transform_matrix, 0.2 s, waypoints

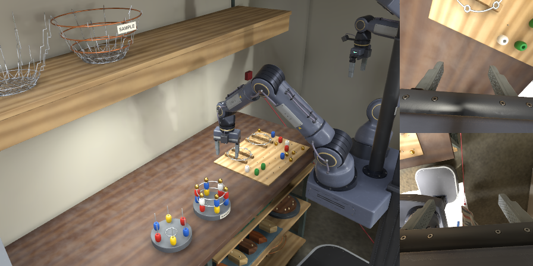R 279 -376 377, 0 0 -100, 0 -100 0, 110. L 515 277 118, 0 0 -100, -91 -42 0, 78. Base. Camera -429 1287 993, 65 -59 -48, -69 -73 -4
right matrix: 1.000 0.000 -0.002 0.279 0.000 -1.000 -0.002 -0.376 -0.002 0.002 -1.000 0.377; gripper: 0.110
left matrix: 0.421 -0.907 -0.002 0.515 -0.907 -0.421 0.001 0.277 -0.002 0.002 -1.000 0.118; gripper: 0.078
base: 0.000 0.000 0.000

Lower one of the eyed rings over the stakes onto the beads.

right matrix: 1.000 0.000 -0.001 0.278 0.000 -1.000 -0.002 -0.376 -0.001 0.002 -1.000 0.377
left matrix: 0.300 -0.954 -0.002 0.535 -0.954 -0.300 -0.001 0.223 0.001 0.002 -1.000 0.105
